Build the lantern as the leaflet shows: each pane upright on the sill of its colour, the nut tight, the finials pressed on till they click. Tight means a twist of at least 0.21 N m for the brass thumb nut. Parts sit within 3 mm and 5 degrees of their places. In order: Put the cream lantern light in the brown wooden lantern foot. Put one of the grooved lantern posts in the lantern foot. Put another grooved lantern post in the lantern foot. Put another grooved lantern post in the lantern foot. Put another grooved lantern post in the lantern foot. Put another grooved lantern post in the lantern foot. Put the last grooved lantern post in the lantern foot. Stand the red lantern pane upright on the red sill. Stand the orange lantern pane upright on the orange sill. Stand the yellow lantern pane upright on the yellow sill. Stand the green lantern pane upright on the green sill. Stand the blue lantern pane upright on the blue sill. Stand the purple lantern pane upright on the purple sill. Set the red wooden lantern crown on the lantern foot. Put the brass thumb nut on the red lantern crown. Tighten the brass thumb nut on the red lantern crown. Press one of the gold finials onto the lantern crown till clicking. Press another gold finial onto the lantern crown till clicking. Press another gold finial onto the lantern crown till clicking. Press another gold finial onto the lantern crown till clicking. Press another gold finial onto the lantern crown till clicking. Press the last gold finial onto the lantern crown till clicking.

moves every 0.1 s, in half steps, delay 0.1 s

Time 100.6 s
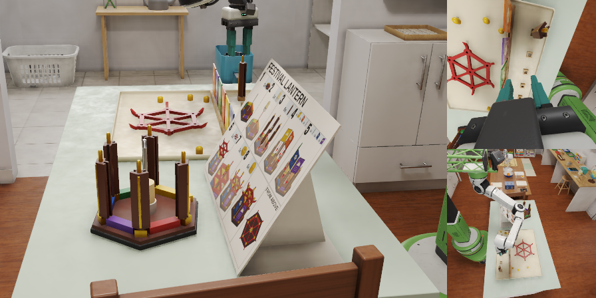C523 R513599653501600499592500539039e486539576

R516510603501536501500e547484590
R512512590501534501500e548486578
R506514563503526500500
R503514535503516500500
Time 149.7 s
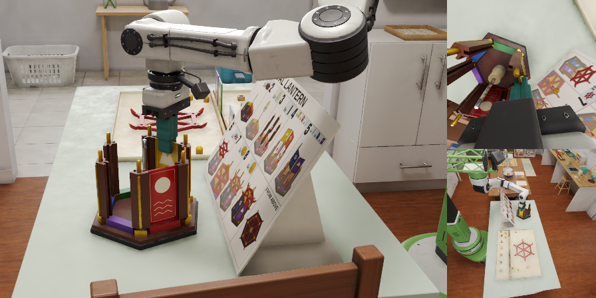C523 R473613502500600500549500587003e540548454

R501502501500500500519
hold
hold
hold
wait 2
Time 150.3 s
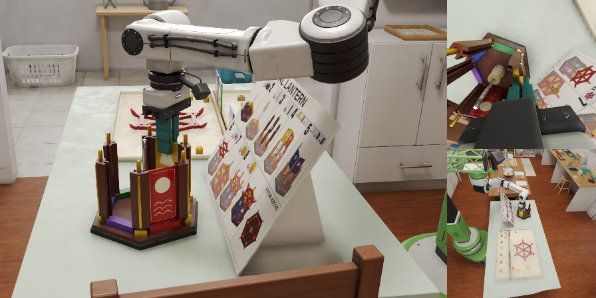C523 R473614502500600500549500587018e540548454

R500498500
hold
hold
hold
R500482500
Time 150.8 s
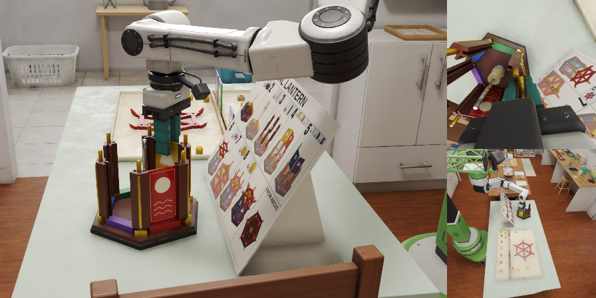C523 R473614502500600500549500587022e540548454

R501464501
R502450511500506500500
R505446528500510500500
R512458560500516500500
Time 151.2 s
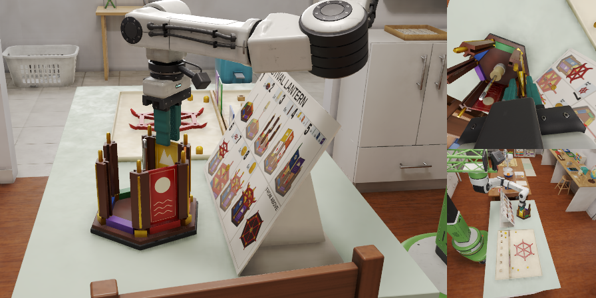C523 R473607503500600500550500586022e540545453

R518474590500522500500
R521490606500524497500e435502527
R521500608500524497500
R521504608500522500500
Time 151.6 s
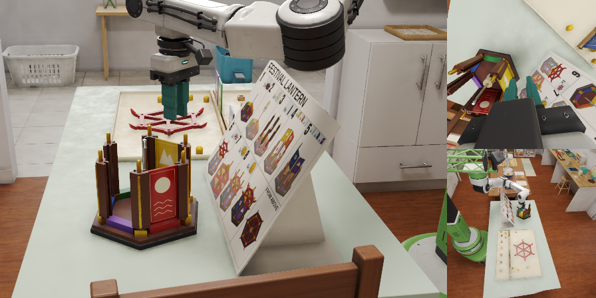C523 R477601520500600500562500578022e530544457

R521506608501522501500
R523508607500522500500
R520510607500520500500
R521510608500520500500
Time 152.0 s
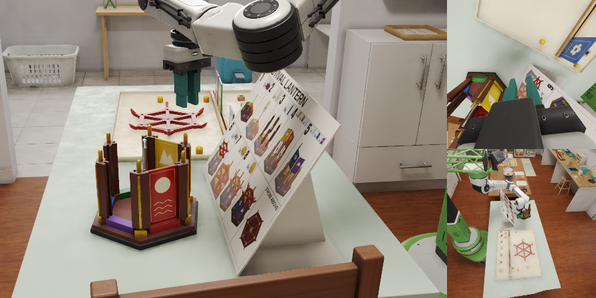C523 R482603546500600499576500565022e511550472

R523508607500520500500e429516579
R521508608501520499500e433512584
R520510607501522499500
R520510607501522501500
